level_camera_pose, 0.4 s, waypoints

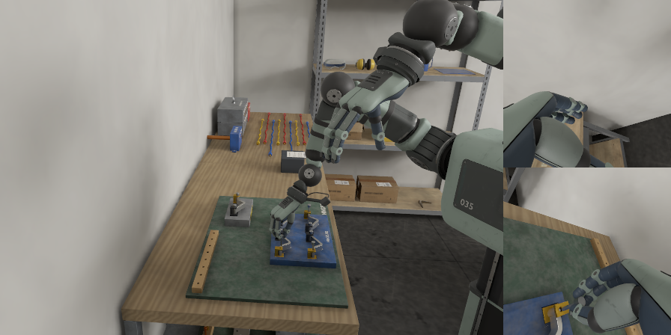R 102 651 1063, -3 100 -3, -86 -4 -50, 4, tips 13 32 104, 20 49 105, 5 48 105, -8 35 47. L 156 198 570, 0 100 0, 90 0 43, 81, tips 13 10 103, 18 -89 104, 3 -89 105, -11 -90 102. Base. Camera 1613, 1 38 93, 100 -2 0
R526663516497600497414496450004t500500500i500500500m500500500r500500500 L539549393500600500590500543081t500500500i500500500m500500500r500500500 B500500500

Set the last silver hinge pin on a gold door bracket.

R525664516498600496414496450000t501510497i499495498m500496498r500500501 L539550393500600500590500543081
